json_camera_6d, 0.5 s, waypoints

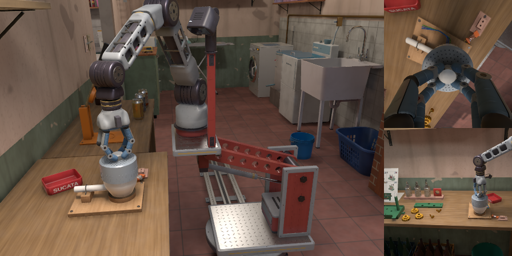R -234 81 977, 3 94 35, 84 -21 50, 12, tips 19 -14 145, 18 14 146, -18 13 145, -18 -14 145. Camera 577, -3 -94 -35
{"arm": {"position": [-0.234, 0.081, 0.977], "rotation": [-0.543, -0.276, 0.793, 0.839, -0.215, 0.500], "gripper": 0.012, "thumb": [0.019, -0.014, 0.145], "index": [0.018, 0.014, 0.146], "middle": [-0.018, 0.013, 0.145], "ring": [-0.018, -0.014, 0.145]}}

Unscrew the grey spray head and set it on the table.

{"arm": {"position": [-0.234, 0.078, 0.976], "rotation": [-0.823, -0.175, 0.541, 0.568, -0.305, 0.765], "gripper": 0.000, "thumb": [0.018, 0.002, 0.138], "index": [0.020, -0.011, 0.133], "middle": [-0.016, -0.008, 0.135], "ring": [-0.016, 0.008, 0.134]}}
